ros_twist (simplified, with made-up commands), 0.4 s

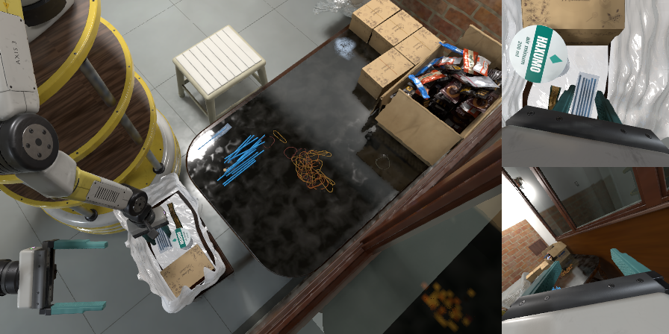R 597 -94 725, 61 78 -14, 72 -62 -32, 110. L 478 7 312, 21 -6 -98, -28 -96 0, 45. Camera 856 114 1452, -31 23 -92, 64 77 -2

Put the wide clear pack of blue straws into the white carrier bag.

right_twist: {linear: {x: 0.000, y: 0.000, z: 0.000}, angular: {x: 0.00, y: 0.00, z: 0.00}}
right_gripper: {position: 0.110}
left_twist: {linear: {x: -0.001, y: -0.001, z: -0.016}, angular: {x: 0.00, y: 0.00, z: 0.00}}
left_gripper: {position: 0.043}
